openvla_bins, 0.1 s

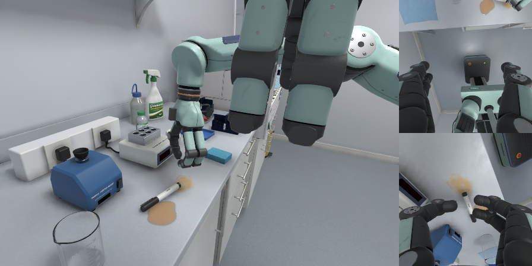R -50 80 598, -12 95 28, 51 30 -80, 31, tips 0 -28 159, 15 25 160, -15 26 160. L 79 -46 190, -5 92 38, 41 -32 85, 152, tips 0 92 177, 15 -91 178, -15 -91 178. Camera 1290, 5 -92 -38

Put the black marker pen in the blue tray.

125 133 127 133 117 124 51 128 128 128 128 128 128 128 128 128 128 128 128 128 128 128 255 128 128 128 128 128 128 128 128 128
